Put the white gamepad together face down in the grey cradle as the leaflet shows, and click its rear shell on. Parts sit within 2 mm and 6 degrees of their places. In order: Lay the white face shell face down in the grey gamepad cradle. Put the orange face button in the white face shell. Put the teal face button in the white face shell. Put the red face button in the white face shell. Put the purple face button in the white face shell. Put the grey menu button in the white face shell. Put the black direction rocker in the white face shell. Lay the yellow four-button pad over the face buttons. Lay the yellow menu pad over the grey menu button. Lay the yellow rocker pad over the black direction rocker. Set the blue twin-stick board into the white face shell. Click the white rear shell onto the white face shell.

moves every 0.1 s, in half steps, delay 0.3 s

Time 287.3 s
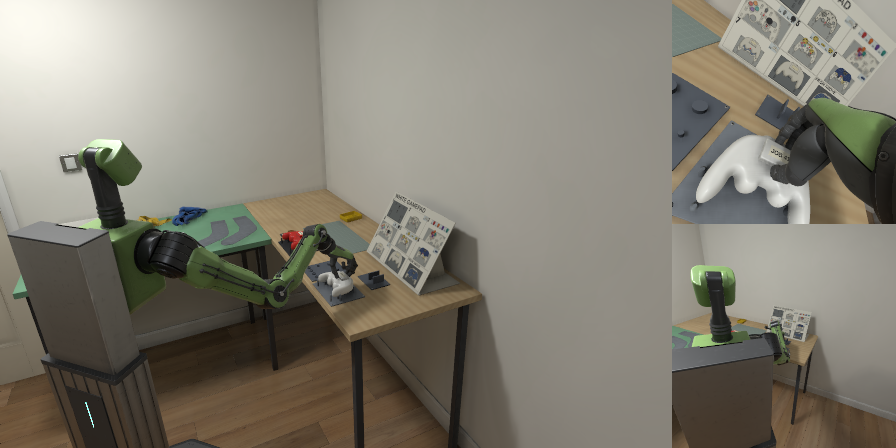C523 R498711626501600501593499538030t515523624i524566626m506569624r490542559e442687554

hold
hold
Rt500502500i500498500
Rt501500500i500499500
Rt500498500i500502500m500502500
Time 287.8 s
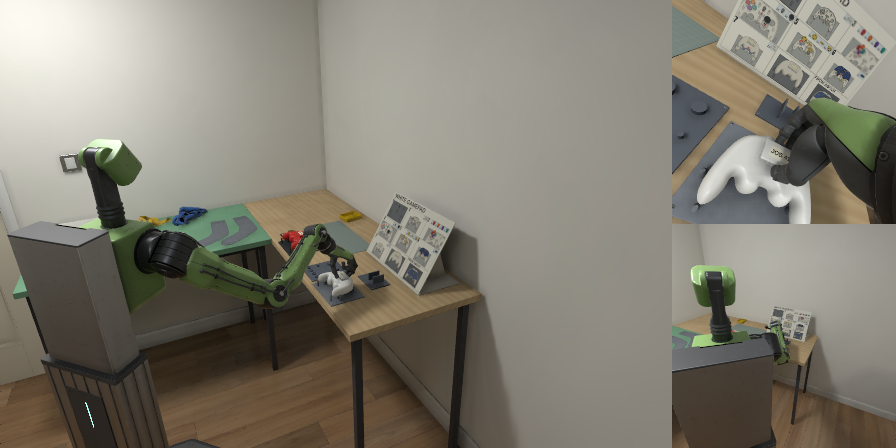C523 R498711626500600501593500536030t514523624i524566626m506569624r490542560e442687555

Rt500497500i500503500m500503500
Rt500496500i500505500m500505500
Rt500495500i500511500m500505500r500499502
Rt501497500i499512499r500499504
Ri499511499m500502501r500499505
Ri499502500
Ri500498500m500502501
Rm500502501r500500501
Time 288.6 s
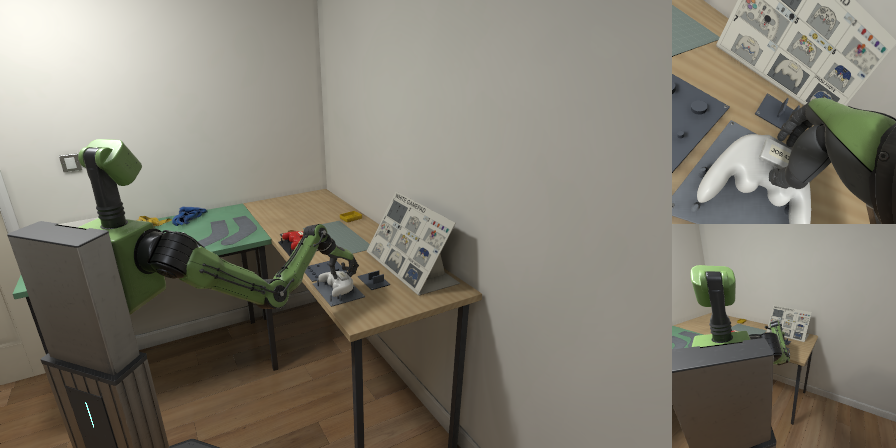C523 R498711626500600501593500536044t515517624i524577625m506575624r490541562e441687555

Rm500502501
Rm500503501
hold
Rm500501500
R498494501m500499499
R498482501
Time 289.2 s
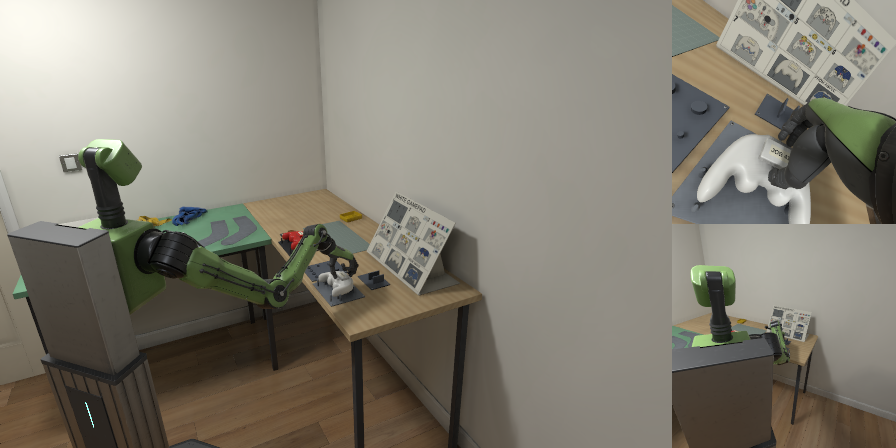C523 R498711626500600501593500536045t515517624i524577625m506577626r490541565e442687555

R498466501
R500452500500502500500
R500440500
R500430500
R500430500
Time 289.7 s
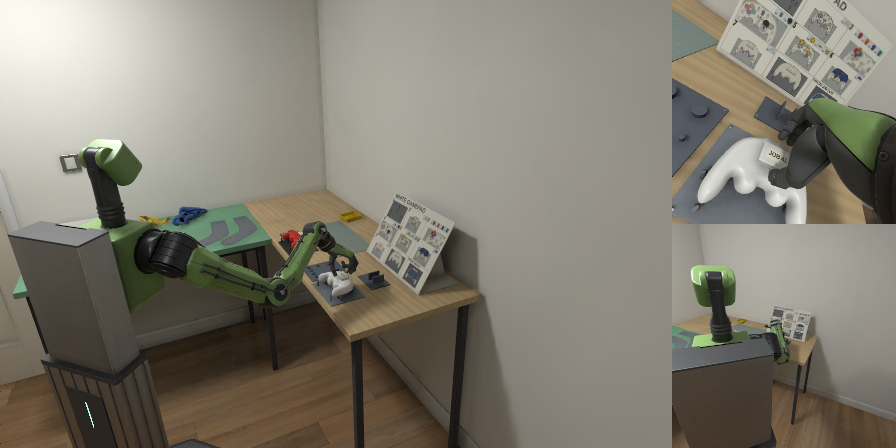C523 R498707626500600501593500536045t515517624i524577625m506576625r490541565e442686555

R500438500
R500452500
R500466500
R500480500500498500500
hold
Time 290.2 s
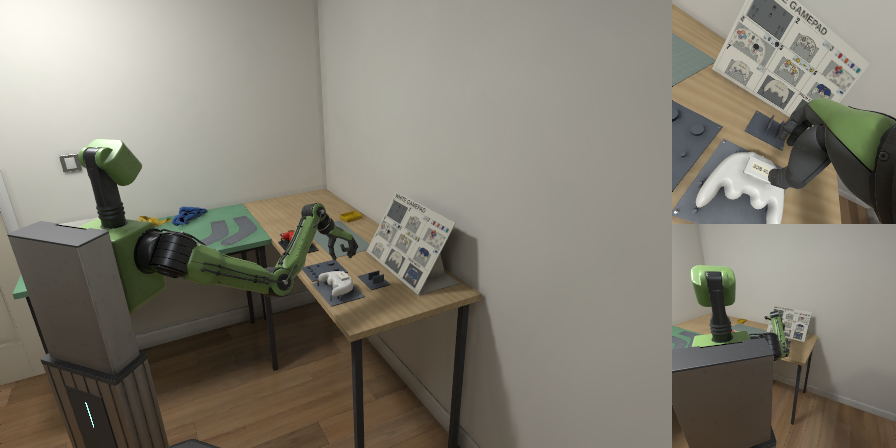C523 R498690626500600501594500535045t515517624i524577625m506576625r490541565e445679560

R500500500500500500500
hold
hold
hold
hold
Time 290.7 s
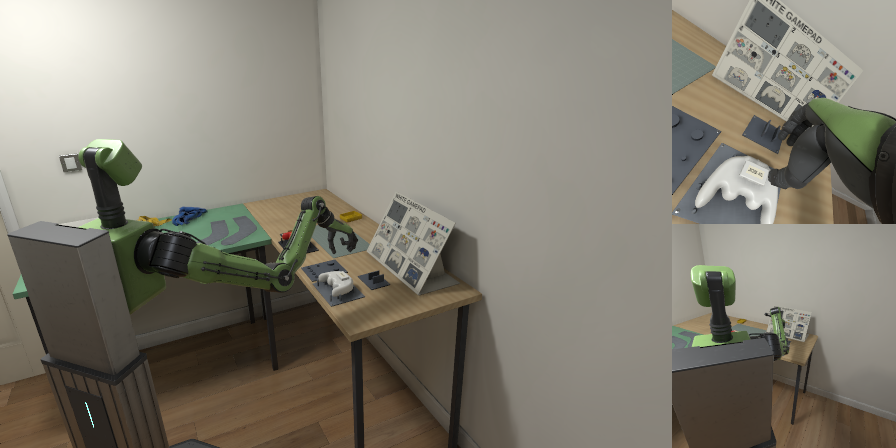C523 R498685626500600501593500536045t515517624i524577625m506576625r490541565e446677561

hold
hold
hold
hold
hold
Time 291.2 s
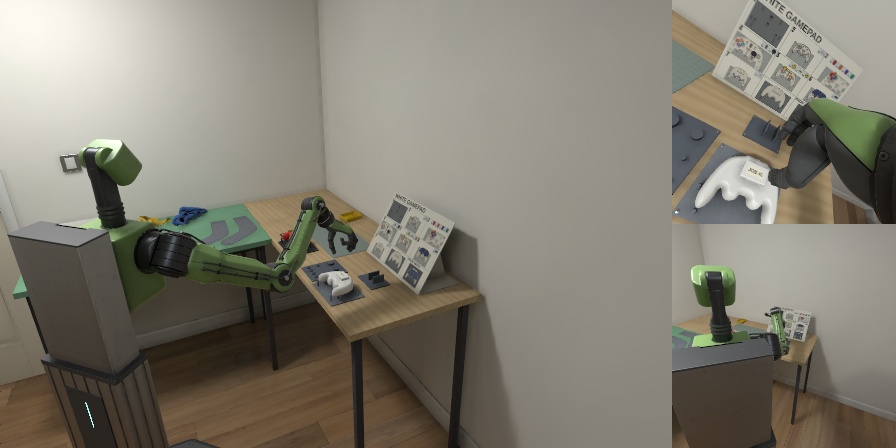C523 R498685626500600501593500536045t515517624i524577625m506576625r490541565e446677561

done
